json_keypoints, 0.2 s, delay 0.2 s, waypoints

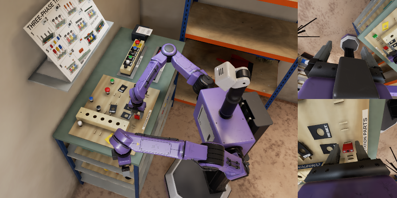R 448 -251 45, 0 0 -100, -87 49 0, 48. L 564 160 320, 0 0 -100, 0 -100 0, 94. Base. Camera 568 611 1397, -13 -58 -81, -98 18 3
{"right": {"points": [447.3, -250.8, 165.4, 477.2, -267.4, 45.5, 418.1, -234.2, 45.3]}, "left": {"points": [564.1, 160.4, 440.0, 564.2, 103.4, 319.9, 564.1, 217.4, 320.0]}, "base": [0.0, 0.0, 0.000]}

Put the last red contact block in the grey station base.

{"right": {"points": [448.1, -250.6, 167.4, 465.0, -260.6, 47.4, 430.3, -241.0, 47.5]}, "left": {"points": [564.6, 160.1, 440.9, 564.7, 103.2, 320.9, 564.6, 217.2, 320.9]}}
